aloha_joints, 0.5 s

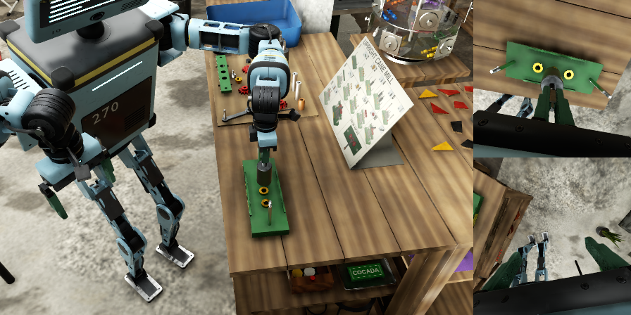R joints -1 136 33 110 132 -80 38, 409 -303 389, 0 0 -100, 0 -100 0, 110. L joints 104 34 -85 93 -94 92 102, 521 168 185, 0 0 -100, 69 -72 0, 9. Torso joints 464. Base. Camera 999 -503 1012, -47 53 -71, 78 63 -4
[1.822, 0.598, -1.483, 1.620, -1.633, 1.614, 1.784, 0.09, -0.015, 2.370, 0.570, 1.921, 2.299, -1.402, 0.658, 1.00, 0.464, 0.000, 0.000, 0.000]

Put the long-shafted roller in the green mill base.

[1.805, 0.580, -1.483, 1.599, -1.645, 1.604, 1.781, 0.00, -0.019, 2.369, 0.568, 1.923, 2.297, -1.398, 0.658, 1.00, 0.466, 0.000, 0.000, 0.000]
